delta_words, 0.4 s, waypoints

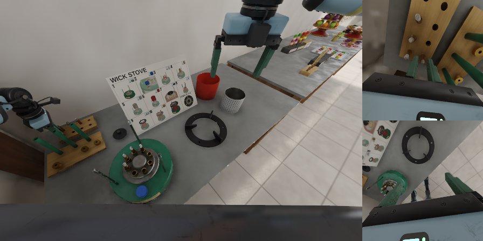R 149 170 315, 0 100 0, 100 0 -1, 110. L -590 480 332, 0 100 1, 70 1 -72, 23. Base. Camera 543, 0 77 64, 100 0 0

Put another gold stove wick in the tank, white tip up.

R right 0 L down 5 tipaway 0 B500500500
